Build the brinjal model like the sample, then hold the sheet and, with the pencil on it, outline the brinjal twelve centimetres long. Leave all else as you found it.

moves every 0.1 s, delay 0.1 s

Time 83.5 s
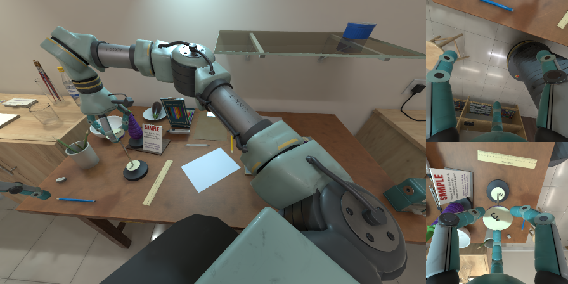C543 R419582352500600500442500418052t500467646i531518646m471517647e490530344 L387582284500600500575500566142t500582647i571459647m429459647e369529216 E459543

R503500499
R504500499
hold
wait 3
R502502500
R503505500
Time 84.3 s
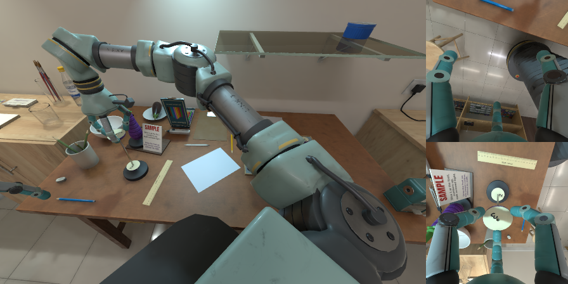C543 R420582352500600500442500418052t500467646i530518646m471517647e490530344 L387582284500600500575500566142t500582647i571459647m429459647e369529216 E459543

R503510500
R502515499t500503500i495497499m506497498
R502526499
R502538499
R502547500
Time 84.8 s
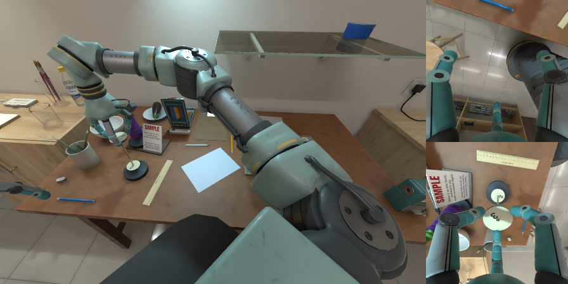C543 R420587352500600501442500418052t500467647i531518646m471517646e491533345 L387582284500600500575500566142t500582647i571459647m429459647e369529216 E459543

R502551500
R502547500
R502538499t500502499i496497499m504498499
R502524499t500501500i499499500m501499500
Rt500499500i501500500m499500500
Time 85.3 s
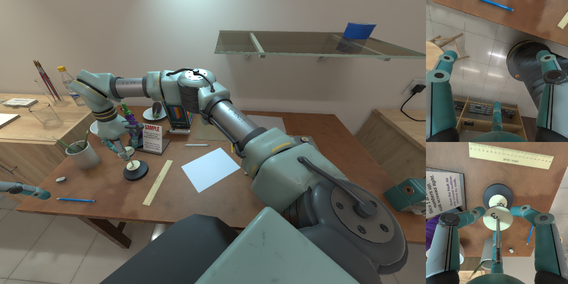C543 R420605352500600500442500419052t500467647i531518646m470518646e491544348 L387582284500600500575500566142t500582647i571459647m429459647e369529216 E459543

Rt500498500i502501500m498501500
Rt500496500i503502500m498502500
Rt500496500i504502500m497502500
Rt500496500i501501500m498501500
hold
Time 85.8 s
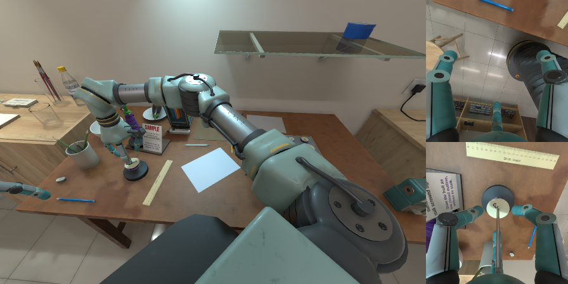C543 R420608352500600500442500418060t500463647i534520646m467519647e491547348 L387582284500600500575500566142t500582647i571459647m429459647e369529216 E459543

hold
hold
R501487499t500498500i502501500m498501500
R502474499
R504454500m498501500
R508439500
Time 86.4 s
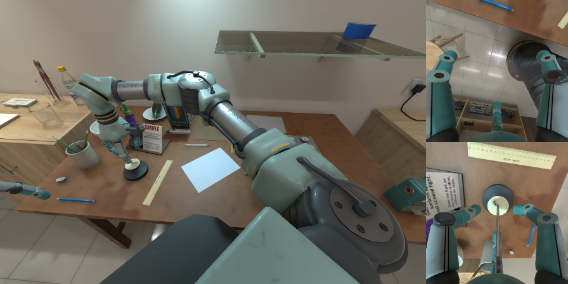C543 R420604352500600500442500418065t500459647i535521646m465520646e491545348 L387582284500600500575500566142t500582647i571459647m429459647e369529216 E459543

R517431500
R528430500
R542438501
R555448501
R566462502
